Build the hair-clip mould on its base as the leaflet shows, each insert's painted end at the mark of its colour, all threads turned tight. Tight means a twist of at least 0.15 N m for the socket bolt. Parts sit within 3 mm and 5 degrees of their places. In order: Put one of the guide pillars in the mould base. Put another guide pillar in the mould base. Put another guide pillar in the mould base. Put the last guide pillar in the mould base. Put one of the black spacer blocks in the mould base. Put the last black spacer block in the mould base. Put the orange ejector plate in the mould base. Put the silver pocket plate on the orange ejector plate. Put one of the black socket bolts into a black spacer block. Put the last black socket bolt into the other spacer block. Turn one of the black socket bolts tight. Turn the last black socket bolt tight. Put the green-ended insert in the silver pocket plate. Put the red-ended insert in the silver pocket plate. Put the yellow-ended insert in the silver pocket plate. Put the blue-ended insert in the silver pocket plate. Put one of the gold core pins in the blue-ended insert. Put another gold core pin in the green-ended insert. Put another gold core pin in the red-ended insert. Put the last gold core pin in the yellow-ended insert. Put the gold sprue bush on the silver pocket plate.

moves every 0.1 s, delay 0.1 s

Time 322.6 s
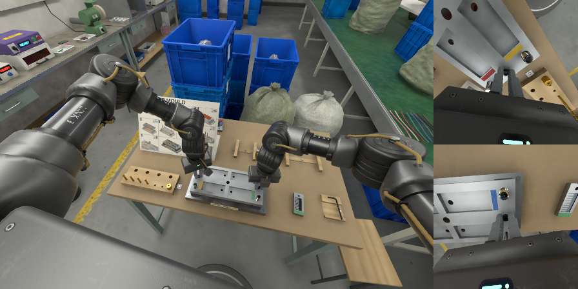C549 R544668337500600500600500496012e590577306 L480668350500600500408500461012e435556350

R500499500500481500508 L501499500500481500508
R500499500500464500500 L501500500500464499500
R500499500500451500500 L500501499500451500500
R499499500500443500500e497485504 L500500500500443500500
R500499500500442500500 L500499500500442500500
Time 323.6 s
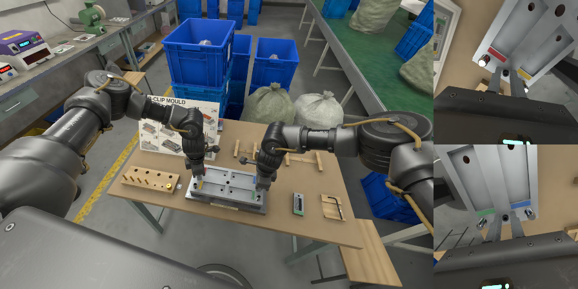C549 R544668337500600500501500600020e586563310 L480668350500600500541500409020e428566348

R501500500500441500500 L500500499500441500500e496510498
R500500500500442500500 L501500500500442500500
R500499500500441500500e493491503 L500500500500441500500
R500499500500442500500e500499500 L500500500500441500500
R500500500500442500500e501503500 L500500499500441500500
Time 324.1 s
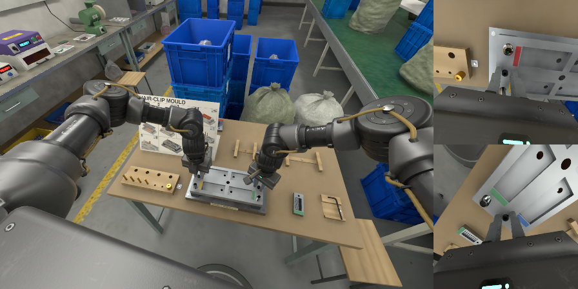C549 R544667337500600500414500550020e583558311 L480667350501600500600499490020e426572347

R501500500500442500500 L501499500500442500500
R501499500500442500500e499498500 L500499500500442500500e500501500
R500499500500442500500e502502500 L499500500499442500500e502497501
R499500499500441500500e500501500 L500500500499442500500
R500500500500441500500e499499500 L501500500500442500500e501500500
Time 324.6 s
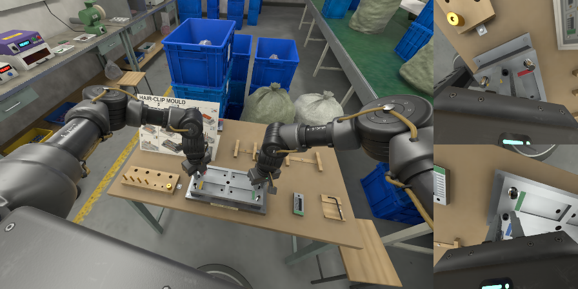C549 R544667337500600500413500451020e583558311 L480667350500600500559500581020e425573346

R500500500500441500500e501501500 L500500499500441501500e500500500
R500500500500442500500e500500500 L500499499500441500500e500501500
R500499500500442500500e500499500 L500499500500441500500e502497501
R500499500500441500500e500499500 L500499500500442500500
R500500499500442500500e499499500 L500500500500442500500e500500500
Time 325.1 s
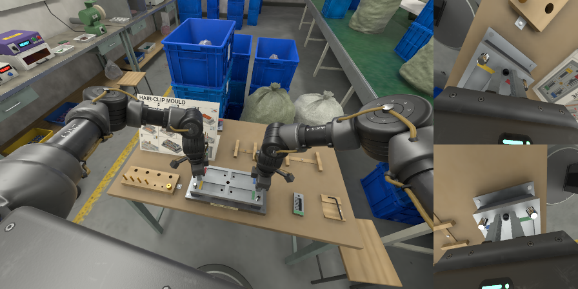C549 R544667337500600500498500400020e583558311 L480667350500600500459500591020e426573346

R501500500500448500500 L500501499500442500500e500500500
R500500500500456500500 L500500500500446500500
R500500500500473500500 L500499500500465500500
R500499500500490500500 L500500500500486500500
hold
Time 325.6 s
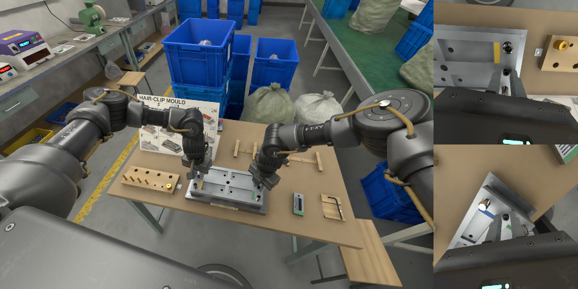C549 R544667337500600501566500424020e581555312 L480667350500600500405500532020e426574346

R500500499
R500500499500500500500
hold
R500500500500504500480 L499499500500504500480
R500500500500512500500 L499499500500512500500
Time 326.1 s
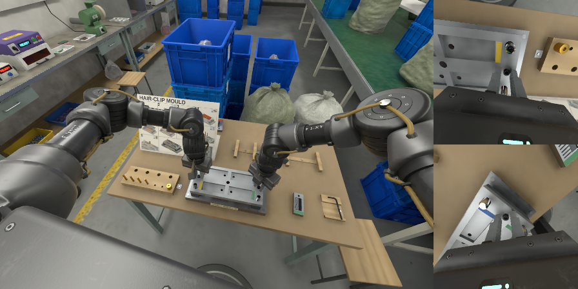C549 R544667337500600500566500424020e581555312 L480667350500600500405500532020e425574346

R500500500500526500500 L500500500500526500500e502493502
R500500500500542500500 L501500500500542500500
R500500500500553500500 L501500500500554500500
R500501500500558500500 L501500500500558500500
R501500501500558500500 L500500500500558500500e505488503
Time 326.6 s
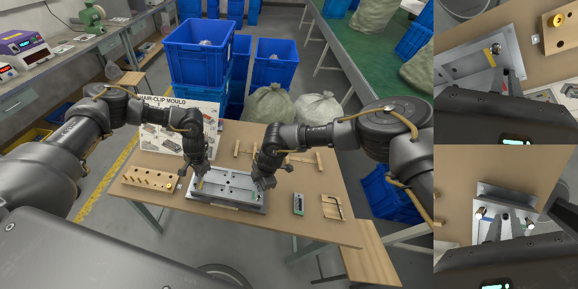C549 R544667337500600500506500400012e585561311 L480667350500600500444500583012e427571347

R500501500500558500500 L500500500500558500500
R500501500500559500500 L500500500500559500500
R500501500500559500500 L500500500500559500500
R500501500500558500500 L500500500500558500500e506489502
R500501500500559500500 L500500501500559500500
